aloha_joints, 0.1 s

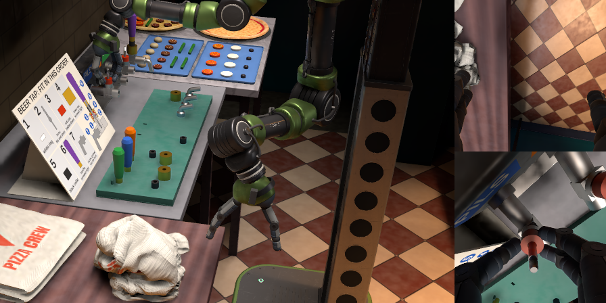R joints 1 33 61 33 -72 120, 699 -171 133, -1 -1 -100, -57 -82 1, 17, tips 0 -18 145, 12 17 147, -12 17 146. L joints 60 -13 115 -36 -110 -66, 183 516 102, 10 17 -98, -100 -1 -10, 126, tips 0 75 145, 12 -74 147, -12 -74 147. Torso joints 749. Base. Camera 107 1697 994, 9 -86 -50, -99 -14 6
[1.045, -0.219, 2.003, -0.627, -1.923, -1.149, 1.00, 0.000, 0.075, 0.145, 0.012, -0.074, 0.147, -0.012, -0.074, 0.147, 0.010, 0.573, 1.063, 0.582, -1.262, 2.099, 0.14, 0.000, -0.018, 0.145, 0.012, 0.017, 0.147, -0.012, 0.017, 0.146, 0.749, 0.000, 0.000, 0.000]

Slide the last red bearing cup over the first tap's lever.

[1.044, -0.219, 2.003, -0.627, -1.923, -1.149, 1.00, 0.000, 0.075, 0.145, 0.012, -0.074, 0.147, -0.012, -0.074, 0.147, 0.011, 0.573, 1.065, 0.582, -1.263, 2.099, 0.15, 0.000, -0.020, 0.145, 0.012, 0.019, 0.147, -0.012, 0.019, 0.146, 0.749, 0.000, 0.000, 0.000]
